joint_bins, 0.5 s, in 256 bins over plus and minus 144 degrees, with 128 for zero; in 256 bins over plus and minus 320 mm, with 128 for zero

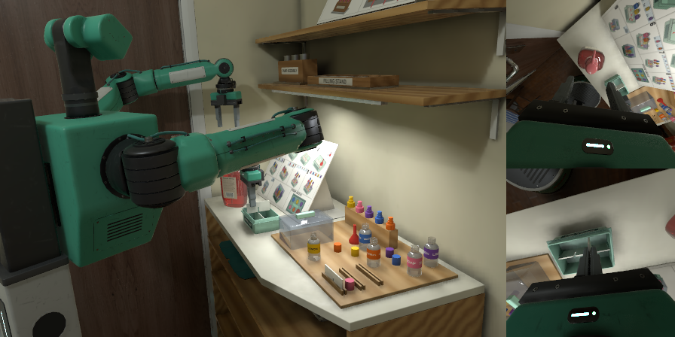R joints 94 8 -106 81 -84 76 101, 604 47 879, 0 -1 -100, 47 88 -1, 2. L joints 114 34 -103 72 109 -96 -124, 699 253 1128, 1 -1 -100, 33 -94 1, 64. Torso joints 595. Base. Camera -316 -936 1347, 67 70 -25, 71 -70 -6

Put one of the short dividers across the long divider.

127 128 128 128 128 128 126 0 128 128 128 128 128 128 128 148 128 128 128 128
